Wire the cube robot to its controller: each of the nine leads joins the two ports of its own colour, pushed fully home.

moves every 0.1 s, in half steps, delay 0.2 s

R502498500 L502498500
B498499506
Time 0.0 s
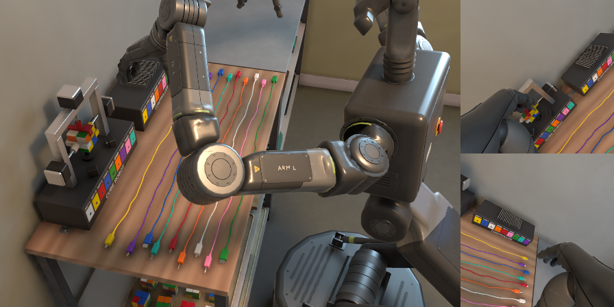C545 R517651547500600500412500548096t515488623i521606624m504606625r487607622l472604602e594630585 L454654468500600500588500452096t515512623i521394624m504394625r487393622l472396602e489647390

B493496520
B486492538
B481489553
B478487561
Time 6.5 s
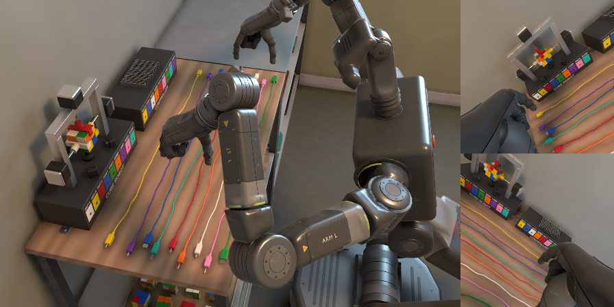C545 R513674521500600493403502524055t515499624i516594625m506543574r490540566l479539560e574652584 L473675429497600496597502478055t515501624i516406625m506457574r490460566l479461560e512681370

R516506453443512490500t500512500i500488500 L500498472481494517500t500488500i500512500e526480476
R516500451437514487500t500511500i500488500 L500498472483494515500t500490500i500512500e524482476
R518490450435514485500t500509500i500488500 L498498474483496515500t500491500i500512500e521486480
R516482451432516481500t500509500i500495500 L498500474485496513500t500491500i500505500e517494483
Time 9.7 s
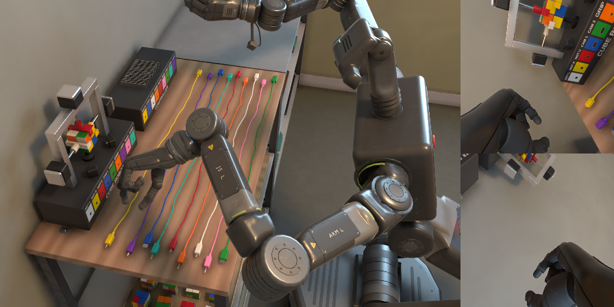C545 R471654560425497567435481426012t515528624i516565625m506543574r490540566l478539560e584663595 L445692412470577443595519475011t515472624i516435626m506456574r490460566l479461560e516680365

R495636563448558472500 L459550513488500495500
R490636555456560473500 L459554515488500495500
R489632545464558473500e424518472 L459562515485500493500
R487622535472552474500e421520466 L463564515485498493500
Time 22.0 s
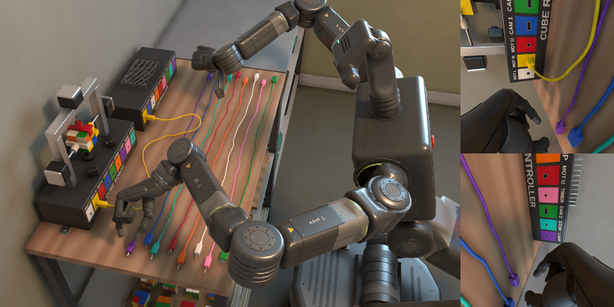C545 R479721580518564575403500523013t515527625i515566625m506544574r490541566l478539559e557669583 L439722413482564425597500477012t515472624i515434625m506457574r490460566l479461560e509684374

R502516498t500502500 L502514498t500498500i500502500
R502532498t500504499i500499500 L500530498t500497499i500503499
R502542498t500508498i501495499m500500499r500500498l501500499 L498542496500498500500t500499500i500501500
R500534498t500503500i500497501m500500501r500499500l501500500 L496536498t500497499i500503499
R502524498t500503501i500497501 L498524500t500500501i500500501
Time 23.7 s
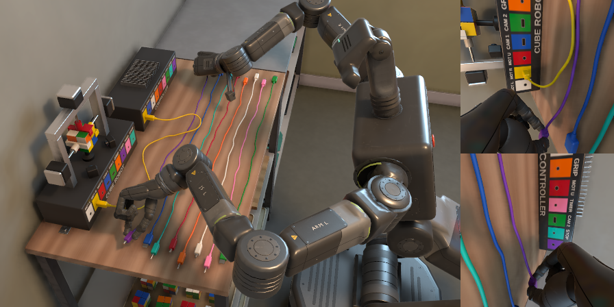C545 R478724580500564576400500500001t515535624i516559626m506544571r490540563l479539556e564671589 L438722418466564431590500456004t514472624i517449625m506456573r490460565l479461558e512685369

R472478506498442500500t501510497i502490496m500500497l501501498 L522468631502558500500i501508496m500500497e484486529
R470488506498442500500i502489496m500500497r500501497l501501498 L521484637502558500500i501508496m500500497r500500497e477492542
R470496506498442500500t501512496i502489496m500500497l500501498 L516494635502558502500i501508496m500500497r500500497l500499498e475498546
R470500506498444502500m500500497 L508506626502556502500i501507496m500500497l500499498
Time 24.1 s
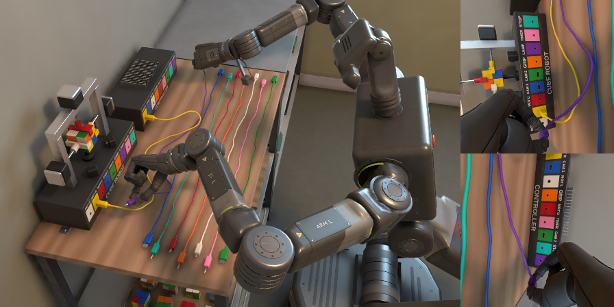C545 R473719580471565570408500462001t515535624i516559626m506544568r491540559l479540554e576673595 L440714439442564450565500424004t514472625i517449625m506456569r491460561l479461555e512681371

R473504508498446502500m500500497r499501498l500501498e513518509 L500514608502554500500
R477504508500450502500m500501498l500501499e502520506 L494520581502550500500t503485496i502508496m500500497r499499498l500499498
R481502508500456502500e499528508 L490520555502544500500
R484502505500458502500r500502499e490542507 L489522535502542500500t502488497i502512496m500499498l500499499
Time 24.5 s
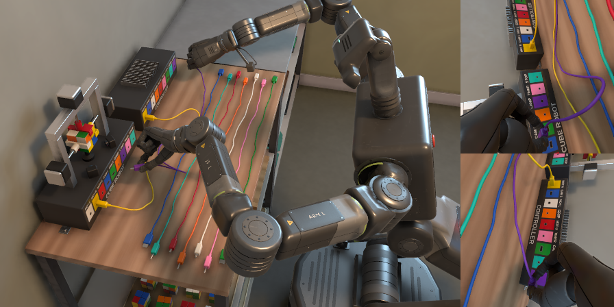C545 R466720581447565554428499430001t515536624i516559625m507544564r490541557l478541552e581675598 L441714465428564475533501406003t514470624i516447626m506456566r491460558l479460553e507682379

R488504505500456502500t501510497i501490497e489562509 L486522521500544500500r500498499l500499499
R492508507500452502500t501511497e480568506 L483524511500548500500
R496506506500454502500t501510497e478560502 L482522503502544500500
R496502502500460502500i502489496 L486514499502536502500
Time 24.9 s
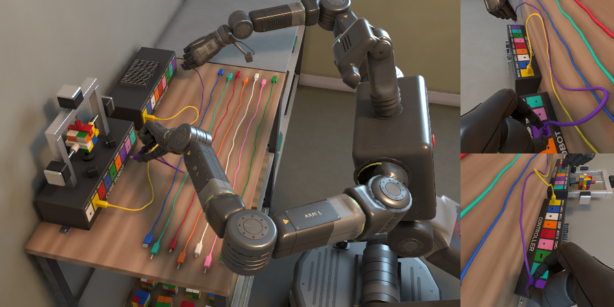C545 R461721582433565536451498413001t515536624i516559625m507545563r490543556l478542551e580683600 L438718475424565498503501400003t515469624i516446626m506455563r490459557l478459551e506684380

R498500498500474502500t501509497 L492508499502524502500
R496496498t501506498i501493498 L494500498
R498496498500496500500t500505499i500495499m500499502r500499502l500499501 L498498500500504500500
Rm500499503l501499502
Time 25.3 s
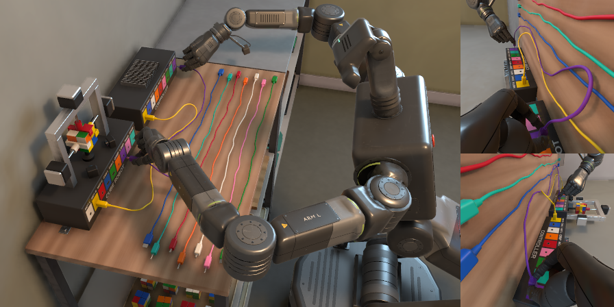C545 R460722583425564517475498403001t515536624i516559625m507545563r490543556l478542551e577692600 L435722476425564517479502402003t515469624i516446626m506455563r490458556l478459551e506687379

Rr500499503
Rt501505498i501494498m500500502 L502498498
hold
hold
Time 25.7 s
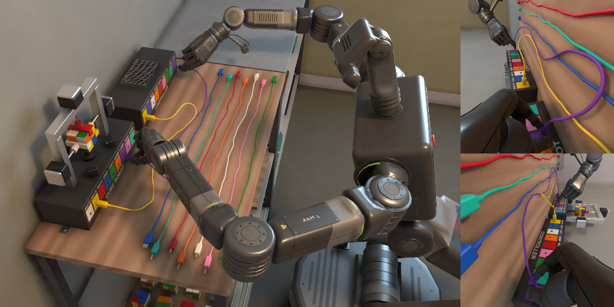C545 R460722583425564516477497403001t515536625i515560626m507544565r490542558l479541553e576692599 L434722476426564519477502403003t515469624i516446626m506455563r490458556l478459551e506688379

hold
R502496496
hold
L502496496
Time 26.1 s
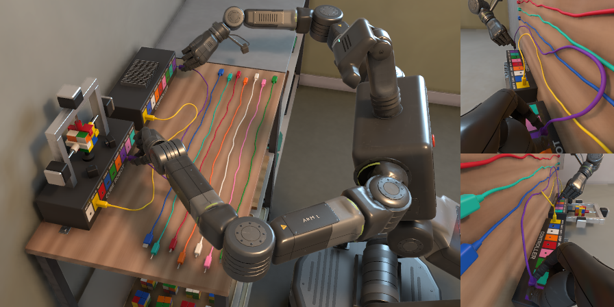C545 R459722583425564516477497403002t515535624i516559626m507544566r490542559l479541553e576692599 L434722476426564519477502403003t515469624i516446626m506455563r490458556l478459551e506688379

R500496498
hold
hold
hold
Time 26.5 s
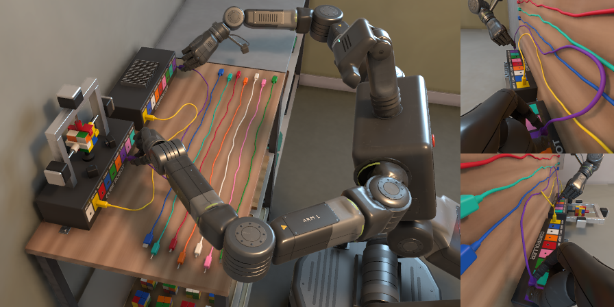C545 R459722582425564516477497403002t515535624i516559626m507544566r490542559l479541553e576692599 L434722476426564519477502403003t515469624i516446626m506455563r490458556l478459551e506688379

R504498500500498500500 L504496506500496496500
R504498502500496498500 L503494510499494492500
R500496504500496498500 L499494510499494492500
R494496502 L494496504
R492496501 L492496503
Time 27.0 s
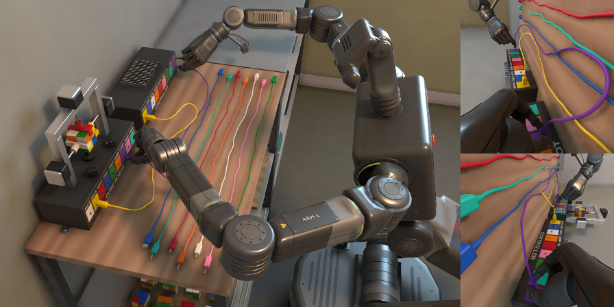C545 R459722583425565515478498402002t515535624i516559626m507544566r490542559l479541553e576692599 L434722477427566517479502402003t515469624i516446626m506455563r490458556l478459551e505687380

R492496501 L494498500
R494496498 L494496500
R496496498 L496498500
R498496500 Lt503488497i502511496
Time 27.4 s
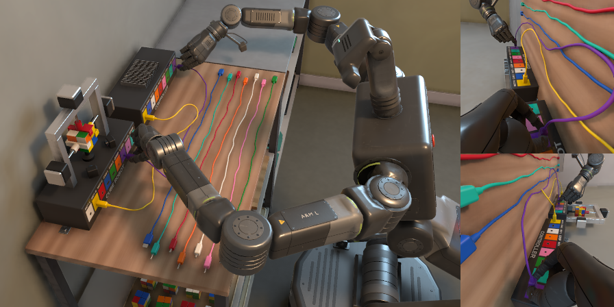C545 R458722583426565514479497402002t515535624i516559626m507544566r490542559l479541553e574692598 L433722478428568516480502402003t515469624i516446626m506455563r490458556l478459551e505687382

R498498500
Rt499507498i501493498
Rt499508498i501492498m500500499
Rt499509498i501491497m500500498r500500499l500500499
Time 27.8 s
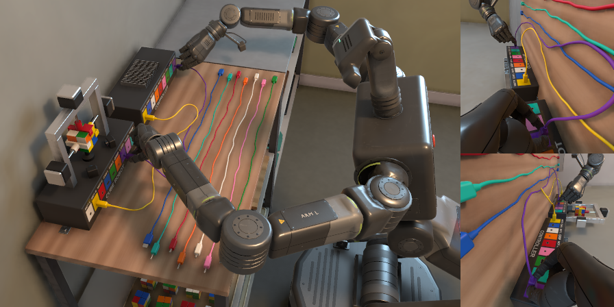C545 R457722583426565514479498402001t516535624i516559626m507544566r490542559l479541553e573692598 L432722478428568516480502402003t516469624i517446626m506455563r490458556l478459551e504687383

R498498500t501517494i503483493m500500499 L498498498t501479493i503520491m500500501r500500501l500500501
R496498500t502528488i505472487 L494500498t503468486i506531483
R492500503t504535483i507467482m500500499r499501499 L488500497t504465484i507534480r500499500
R486502507r499501499l500500499 L484502497t504465484i506535479m500500499
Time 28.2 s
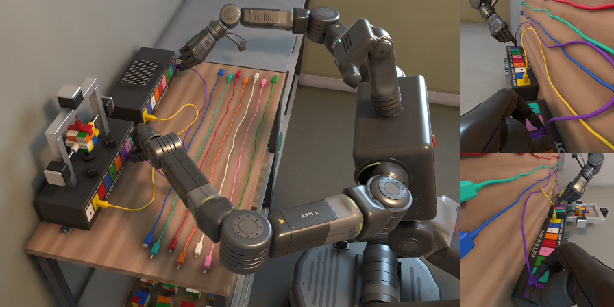C545 R457722584426565514479498402001t516536624i516559625m507544565r490542558l479541553e573692598 L432722478428568516480502402003t516469624i517447626m506455563r490458556l478459551e504687383

R483502509t503534483i506467482m500501498r500501498 L480502498
R481502510 L476504496i507534480l501500499
R483502509l500501499 L476502496
hold
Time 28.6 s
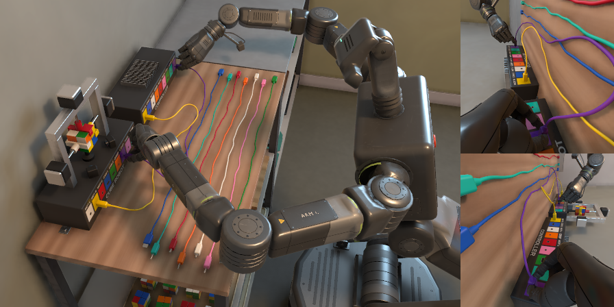C545 R456722584426565514480497402000t516537624i516558625m507545564r490543557l478541552e571693597 L431722478428568516480502402002t516468624i516447626m506455563r490457557l478459552e504688384

hold
R483502507t504534481i507465480
R480500506
Rt504535481i507464479
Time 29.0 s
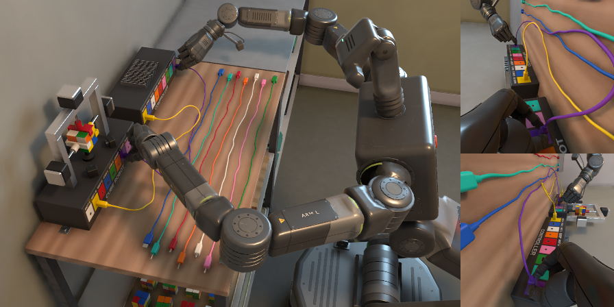C545 R456722584426566513480497402000t516537624i516558625m507545563r490543556l478542551e570693596 L430722478428568517480502402001t516468624i517447626m506455563r490457556l479459551e503689385

R486502505 L484504495
hold
hold
R483504509 L477504492t503464483i507536478
R483504511t502527487i505472486 L475504490t502472488i505528485
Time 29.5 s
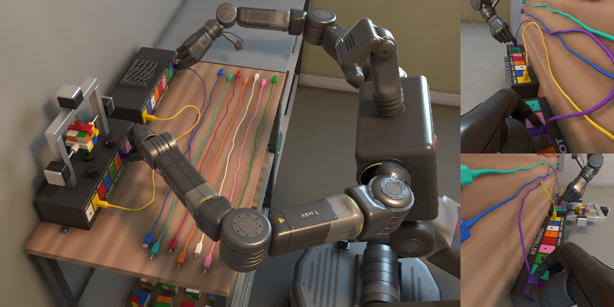C545 R455722584426566513480497402000t517538623i516558625m507545563r490543556l478542551e569693596 L430722478428568517480502402001t516468624i517447626m506455563r490457556l479459551e503689385

R492500507t500510497i501490497 L489502493t500490497i501510496
R504498498t500499500i500499500 L504500500t500501500i499500500e504484494
R506498496t500498500i500500499 L506500502t500502500i500500499
R504496496i500499500e506490502 L506496502500498500500
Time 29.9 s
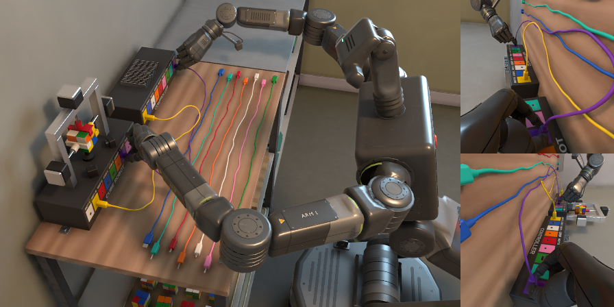C545 R455722584426565514480497402000t517538623i516560626m507545563r490543556l478542551e568693596 L430722478428568516480502402002t516467624i516445626m506455563r490457556l479459551e503689385

R508486495502512500500i500500499 L510486497500490500500
R515470491502524500500t500497500i500503500 L518472497498478502500t500503500i500497500
R525462488502538500500t499493500i500507499m500500503r500499502l500500502 L527464492498464502500t500507500i499488500m500500502r500500503l500502502e506462502
R531460486500546500500t498492501i499507500m500499506r500498506l501498505 L533462487498456502500t499507500i498488499m500501507r500502506l500502505e506472500
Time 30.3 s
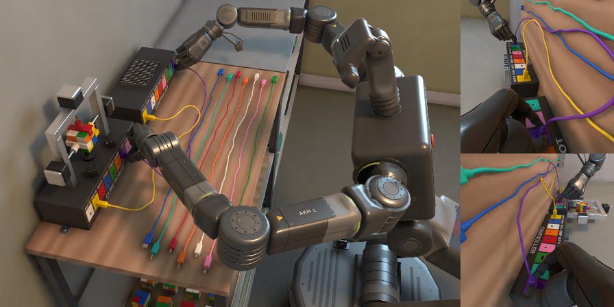C545 R455721584427565518475498403003t517535624i516561625m507545563r490543556l478542551e571691597 L430721478428568513484502401005t516470624i517444626m506455563r490457556l479459551e504686384

R537464485500548500500t499495500i499503500m500497506r500499504l501497505e538428501 L532468475500452500500t499502501i499492500m500501505r500501504e502490500
R541466485500548500500t499498500m499499507r500499503l500499504e536428495 L531468463500452500500t499498500i499499500m500503505r500503504e508476495
R547470486500548500500i500498500m500499504r500498504l500500503e532452498 L534472445500452500500t500496500m500502504r500502504l500499503
R555478488500552498500m500500502e524484502 L536474421498450502500t500497500
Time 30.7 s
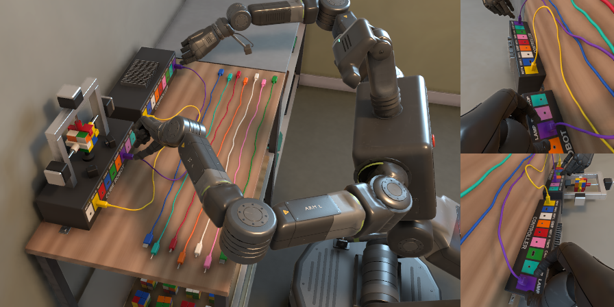C545 R462714583435565539447499415013t516528624i515567625m507543569r490541561l479540555e579681599 L436714475427567491513501401016t515476624i515432625m506456568r490458561l478461555e505679384

R560482493500556500500m500500502e516496503 L536482399498446502500l500500503
R560490497502560500500r500500502l500500501 L531494383498444500500m500499502r500500502
R556496500502560500500 L525502376498442500500
R552510502500560500500m500501501r500501502l501499502 L516514372498442500500l501501501
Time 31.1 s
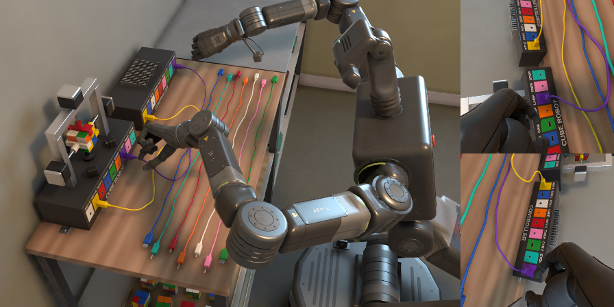C545 R473711582453565559421500438012t515527624i515566625m507543572r490539564l478540558e586675599 L444710458433566466546500411011t515472624i515433625m506459572r490460565l478460558e509675378

R544520503500560500500 L511524379498442500500m500499501e516506471
R534530503502560500500 L506532395498442500500m500499501
R524534504502560500500 L502536418498442500500
R516538503502560498500e423484466 L499540440498442500500
